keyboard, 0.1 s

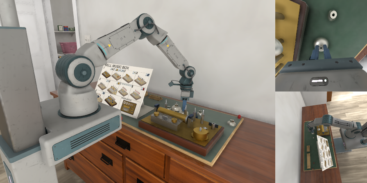R 278 414 945, 0 100 0, 28 0 96, 16. Base. Camera 462, 0 31 95, 100 0 0

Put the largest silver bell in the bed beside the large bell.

> r4 x16
